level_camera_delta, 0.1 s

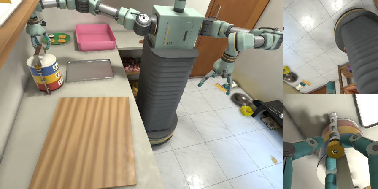R -561 521 892, 0 100 0, 80 0 -60, 29, tips 0 -21 146, 21 12 147, -20 11 147. L 438 495 640, 0 100 0, -98 0 -18, 142, tips 0 82 147, 71 -41 147, -71 -41 147. Base. Camera 732, 7 69 72, 99 -10 0

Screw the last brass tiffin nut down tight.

R503501502500552500489t500505498i491495497m507496496 L500500500 B500500500
